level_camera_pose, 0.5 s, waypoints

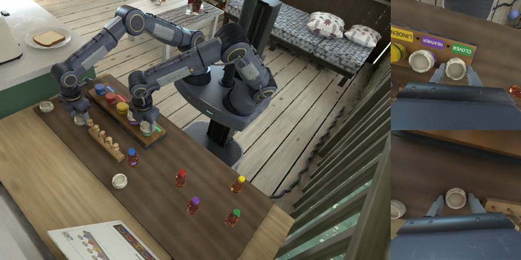R -385 768 670, 0 100 0, 90 0 -44, 60. L -101 712 614, 6 99 10, 84 0 -55, 51. Base. Camera 1577, 10 75 65, 99 -13 0
R404692417500600500590500456060 L475678404506599510584500445051 B500500500

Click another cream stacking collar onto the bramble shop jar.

R404692417500600499590500457037 L475678403507599511584500445061
